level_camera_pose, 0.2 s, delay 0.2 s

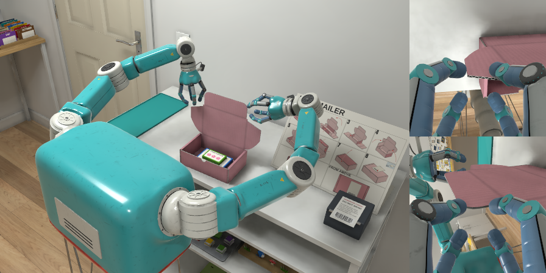R 184 712 1222, -79 35 51, -20 64 -74, 36, tips 0 -24 123, 25 0 123, 0 25 123, -25 0 123. L -38 762 1373, 13 98 -12, 97 -11 20, 37, tips 0 25 123, 25 0 123, 0 -25 124, -25 0 123. Base. Camera 968, 1 56 83, 100 -1 0
R546678556421535551480564426036t500500500i500500500m500500500r500500500 L491690593513598488597489520037t500500500i500500500m500500500r500500500 B500500500

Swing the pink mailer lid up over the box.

R541680559421535551481564426027t500505498i492500497m500493497r507500497 L491696592513598488597490520023t500494498i490500497m500510497r509500497
